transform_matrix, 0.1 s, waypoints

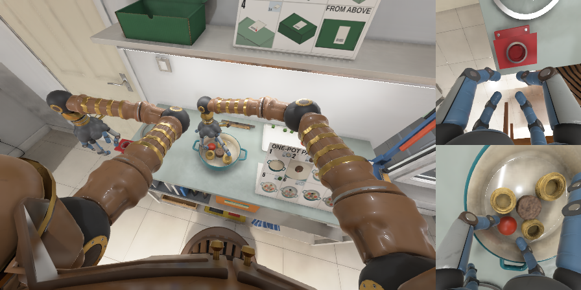R 660 139 55, -6 -8 -99, -81 58 0, 59, tips 0 -39 179, 146 0 158, 0 39 179, -142 0 161. L 476 649 170, 0 0 -100, 50 -87 0, 54, tips 0 37 179, 36 0 179, 0 -36 179, -36 0 179. Base. Camera 111 15 818, 58 9 -81, 15 -99 0
right matrix: -0.582 -0.811 -0.058 0.660 -0.807 0.585 -0.083 0.139 0.101 -0.001 -0.995 0.055; gripper: 0.059; thumb: 0.000 -0.039 0.179; index: 0.146 0.000 0.158; middle: 0.000 0.039 0.179; ring: -0.142 0.000 0.161
left matrix: 0.866 0.500 -0.003 0.476 0.500 -0.866 -0.001 0.649 -0.003 0.000 -1.000 0.170; gripper: 0.054; thumb: 0.000 0.037 0.179; index: 0.036 0.000 0.179; middle: 0.000 -0.036 0.179; ring: -0.036 0.000 0.179
base: 0.000 0.000 0.000

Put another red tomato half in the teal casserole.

right matrix: -0.795 -0.602 -0.070 0.682 -0.600 0.798 -0.056 0.077 0.089 -0.002 -0.996 0.108; gripper: 0.058; thumb: 0.000 -0.038 0.179; index: 0.145 0.000 0.158; ring: -0.146 0.000 0.157
left matrix: 0.868 0.496 -0.001 0.475 0.496 -0.868 -0.002 0.649 -0.002 0.001 -1.000 0.170; thumb: 0.000 0.037 0.178; index: 0.037 0.000 0.178; middle: 0.000 -0.037 0.178; ring: -0.037 0.000 0.178
